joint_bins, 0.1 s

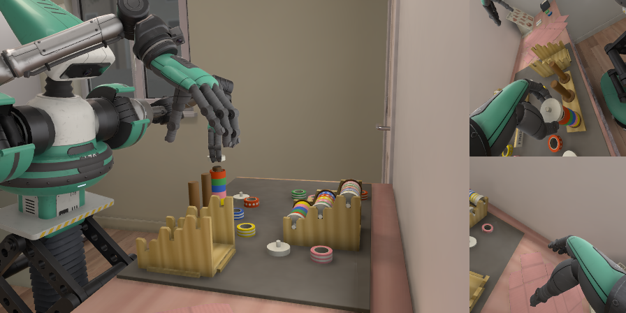R joints 120 50 -83 99 -100 87 -131, 553 -183 1159, 0 0 -100, 100 0 0, 96, tips 15 -12 123, 21 106 124, 4 106 125, -13 107 122, -28 104 102. L joints 123 100 -98 130 118 -75 -35, 347 272 1026, 0 0 -100, -40 92 0, 44, tips 15 -18 124, 24 -77 125, 6 -76 125, -10 -43 56, -22 -42 51. Torso joints 227. Base. Camera 878 -764 1260, -41 89 -20, 91 41 -4

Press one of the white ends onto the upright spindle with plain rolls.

128 128 128 128 128 128 128 255 128 128 128 128 128 128 128 128 128 128 128 128 128 128 128 125 128 127 128 126 129 127 77 128 128 128 128 128 128 128 128 128 128 128 128 128 128 128 128 128 128 128
